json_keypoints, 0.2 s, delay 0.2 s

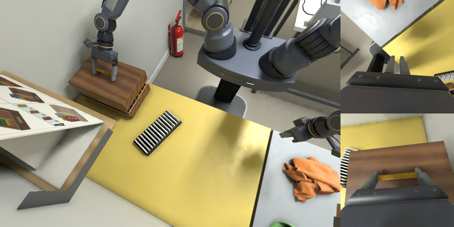R 442 -596 189, 62 0 -79, 0 -100 -1, 100. L 370 248 152, -9 -19 -98, 75 -66 7, 14. Base. Camera 740 -70 801, -36 -21 -91, -43 90 -4
{"right": {"points": [367.8, -596.6, 283.4, 441.9, -536.4, 189.2, 441.3, -656.3, 188.4]}, "left": {"points": [380.2, 271.4, 269.4, 382.7, 237.1, 153.2, 357.3, 259.4, 151.0]}, "base": [0.0, 0.0, 0.000]}

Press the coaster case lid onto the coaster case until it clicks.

{"right": {"points": [367.2, -596.4, 273.8, 441.4, -541.2, 179.7, 440.9, -651.1, 179.0]}, "left": {"points": [380.2, 271.7, 269.3, 382.6, 237.4, 153.2, 357.3, 259.7, 150.9]}, "base": [0.1, 0.0, 0.000]}
